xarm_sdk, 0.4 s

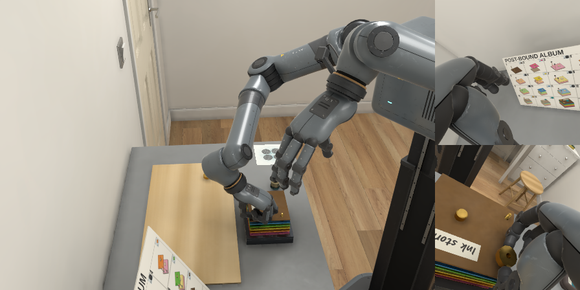R 455 -212 936, -1 1 -100, -63 77 1, 12, tips 18 25 108, 25 63 109, 6 44 75, -13 40 67. L 605 60 1366, 0 0 -100, -100 0 0, 96, tips 17 13 122, 29 -106 123, 6 -107 125, -18 -107 121. Base. Camera 1103 476 1858, -49 -66 -58, -79 61 -3
right.set_servo_cartesian([454.7, -212.0, 936.3, 179.5, -0.2, -140.7])
right.set_gripper_position(107)
right.move_thumb(17.6, 24.8, 107.9)
right.move_index(25.4, 63.0, 109.4)
right.move_middle(5.6, 43.7, 75.0)
right.move_ring(-13.1, 39.8, 66.6)
left.set_servo_cartesian([604.6, 60.2, 1366.4, 179.9, 0.0, -90.0])
left.set_gripper_position(850)
left.move_thumb(16.9, 12.6, 122.0)
left.move_index(29.1, -106.0, 123.5)
left.move_middle(5.6, -106.9, 124.6)
left.move_ring(-18.0, -107.0, 121.0)
base.move(0.0, 0.0, 0.0)

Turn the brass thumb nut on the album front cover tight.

right.set_servo_cartesian([456.5, -216.3, 936.4, 179.9, -0.9, -189.6])
right.set_gripper_position(0)
right.move_thumb(18.5, 33.9, 104.7)
right.move_index(25.4, 55.0, 104.9)
right.move_middle(5.6, 43.8, 71.0)
right.move_ring(-13.1, 40.4, 62.5)
left.set_servo_cartesian([603.7, 59.6, 1366.9, 180.0, 0.0, -90.0])
